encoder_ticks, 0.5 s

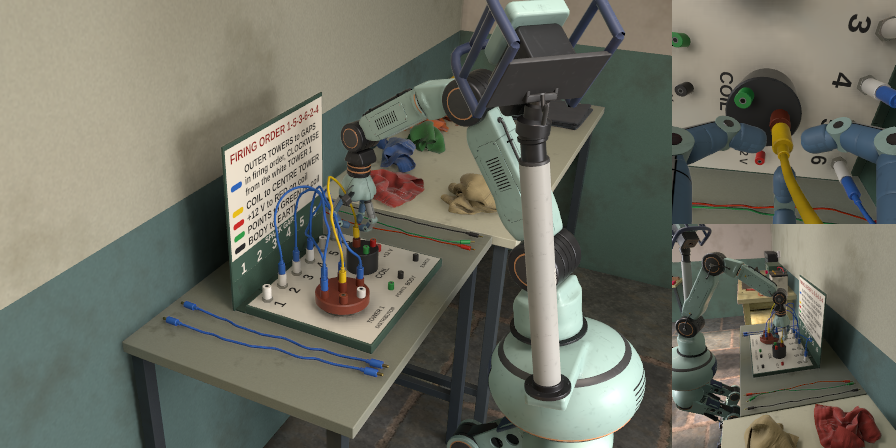R joints 14 16 98 5 55 5, 463 -103 141, 2 3 -100, 93 -36 1, 30, tips 0 -23 132, 20 12 133, -19 12 132. Torso joints 193. Base. Camera -289 1432 1048, 41 -78 -47, -88 -47 0
2202,2232,3162,2108,2673,2105,30,0,-23,132,20,12,133,-19,12,132,193,0,0,2048

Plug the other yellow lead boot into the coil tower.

2203,2233,3162,2109,2671,2103,13,0,-16,133,11,7,133,-12,6,133,193,0,0,2048
